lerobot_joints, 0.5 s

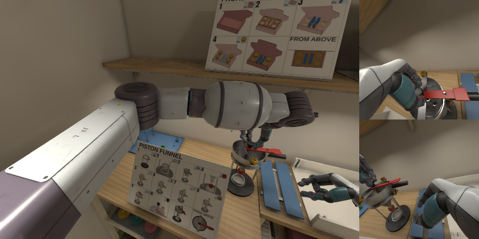R joints 57 100 -80 119 17 1 125, 517 -446 174, 27 71 -65, 93 -36 -1, 10, tips 21 37 153, 23 80 154, 8 54 93. L joints 102 -1 -91 89 56 -101 108, 648 -259 286, 0 -1 -100, -93 -36 0, 29, tips 21 -33 153, 30 -83 154, 6 -83 154. Torso joints 552. Base. Camera 139 9 695, 85 9 -52, 10 -99 0
{"right_j1.pos": 57.5, "right_j2.pos": 99.7, "right_j3.pos": -80.1, "right_j4.pos": 119.2, "right_j5.pos": 16.8, "right_j6.pos": 0.9, "right_j7.pos": 124.8, "right_grip.pos": 8, "right_thumb_x.pos": 21.0, "right_thumb_y.pos": 36.7, "right_thumb_z.pos": 153.2, "right_index_x.pos": 23.2, "right_index_y.pos": 79.7, "right_index_z.pos": 154.5, "right_middle_x.pos": 8.1, "right_middle_y.pos": 54.4, "right_middle_z.pos": 92.8, "left_j1.pos": 102.1, "left_j2.pos": -1.4, "left_j3.pos": -91.3, "left_j4.pos": 88.6, "left_j5.pos": 56.4, "left_j6.pos": -100.8, "left_j7.pos": 108.5, "left_grip.pos": 25, "left_thumb_x.pos": 21.4, "left_thumb_y.pos": -33.0, "left_thumb_z.pos": 152.8, "left_index_x.pos": 30.1, "left_index_y.pos": -83.1, "left_index_z.pos": 154.3, "left_middle_x.pos": 5.8, "left_middle_y.pos": -82.8, "left_middle_z.pos": 154.4, "t1.pos": 552.4, "forward.pos": 0.0, "left.pos": 0.0, "turn_left.pos": 0.0}

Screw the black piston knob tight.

{"right_j1.pos": 57.6, "right_j2.pos": 99.7, "right_j3.pos": -80.2, "right_j4.pos": 119.2, "right_j5.pos": 16.8, "right_j6.pos": 1.0, "right_j7.pos": 124.8, "right_grip.pos": 8, "right_thumb_x.pos": 21.0, "right_thumb_y.pos": 36.4, "right_thumb_z.pos": 153.2, "right_index_x.pos": 23.0, "right_index_y.pos": 79.5, "right_index_z.pos": 154.4, "right_middle_x.pos": 8.0, "right_middle_y.pos": 54.5, "right_middle_z.pos": 93.0, "left_j1.pos": 101.7, "left_j2.pos": -4.0, "left_j3.pos": -90.9, "left_j4.pos": 85.2, "left_j5.pos": 57.6, "left_j6.pos": -106.2, "left_j7.pos": 113.7, "left_grip.pos": 25, "left_thumb_x.pos": 22.0, "left_thumb_y.pos": -33.6, "left_thumb_z.pos": 152.9, "left_index_x.pos": 30.1, "left_index_y.pos": -83.1, "left_index_z.pos": 154.3, "left_middle_x.pos": 5.8, "left_middle_y.pos": -82.8, "left_middle_z.pos": 154.3, "t1.pos": 552.5, "forward.pos": 0.0, "left.pos": -0.1, "turn_left.pos": 0.0}
